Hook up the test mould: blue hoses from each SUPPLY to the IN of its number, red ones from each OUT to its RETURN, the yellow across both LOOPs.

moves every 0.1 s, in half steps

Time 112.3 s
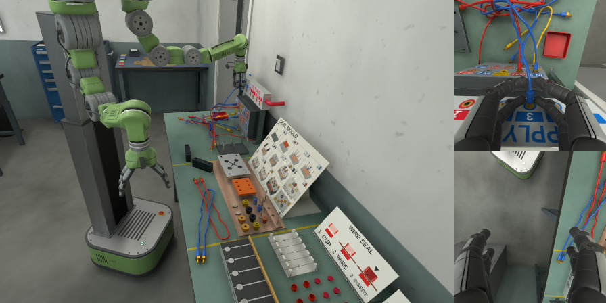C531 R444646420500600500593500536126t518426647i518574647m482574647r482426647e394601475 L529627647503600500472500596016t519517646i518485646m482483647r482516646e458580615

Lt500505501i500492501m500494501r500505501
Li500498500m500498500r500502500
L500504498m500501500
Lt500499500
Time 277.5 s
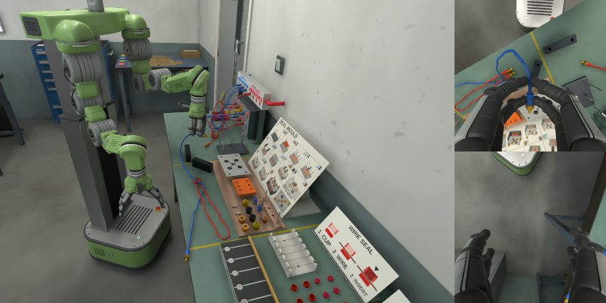C531 R436680430500600500593500536126t518426647i518574647m482574647r482426647e386634486 L479641510499600500521500598002t518507647i518489647m482489646r482511646e428599563

hold
hold
hold
L503510518
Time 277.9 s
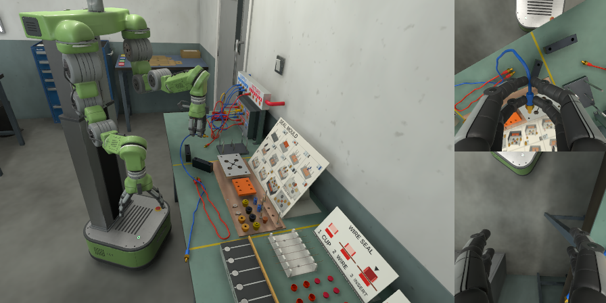C531 R436680430500600500593500536126t518426647i518574647m482574647r482426647e386634486 L480642510499600501522500598002t518507647i518489647m482489646r482511646e428599563

L508524533500498500500
L511540549500496500500
L516550561
L516554567500496500500
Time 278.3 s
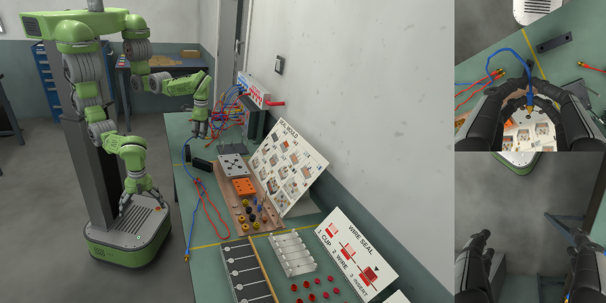C531 R436680430500600500593500536126t518426647i518574647m482574647r482426647e386634486 L482650519499600500520500598002t518507647i518489647m482489646r482511646e427606569

L516554569500496500500
L514546571500494500500
L511538575500494500500
L509526577500492500500
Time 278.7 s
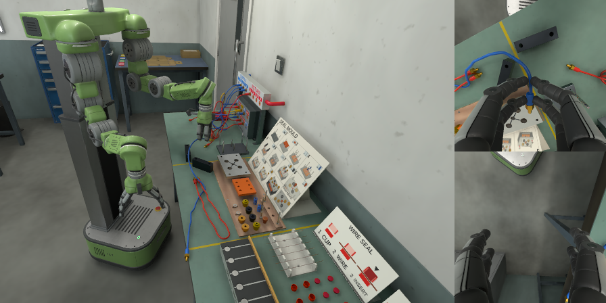C531 R436680430500600500593500536126t518426647i518574647m482574647r482426647e386634486 L486660535499600500516500599002t518507647i518489647m482489646r482511646e424614578

Re502498500 L507518579502490500500e486526535
Re500496500 L505516578502490500500e486532533
L505514578502490500500
L509510577502488500500
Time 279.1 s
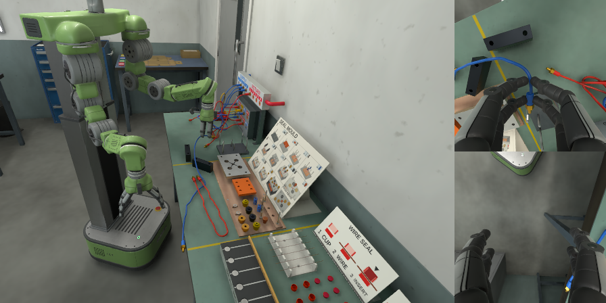C531 R436680430500600500593500536126t518426647i518574647m482574647r482426647e385634486 L487664552499600500508500600002t518507647i518489647m482489646r482511646e421619586

L514508571500486500500
L520506567500482500500
L526502562502478500500
L523500548502480500500
